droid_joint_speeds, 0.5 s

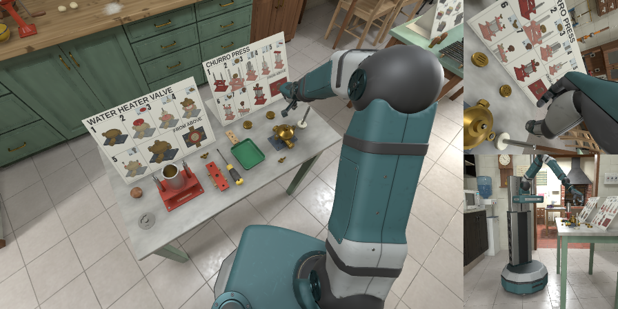R joints -17 37 103 -2 -34, 656 177 996, 27 -27 -92, 72 69 0, 18, tips 15 24 124, 15 70 125, 7 44 74. Torso joints 708. Base. Head 19 60. Camera 3 195 1643, 47 17 -87, 33 -94 0

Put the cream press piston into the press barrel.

[0.19, 0.18, -0.27, 0.08, -0.06, 0.81, 0.000, 0.000, 0.000, 0.000, 0.000, 0.000, 0.000, 0.000, 0.000, 0.000, 0.000, 0.000, 0.000, 0.00, 0.00]
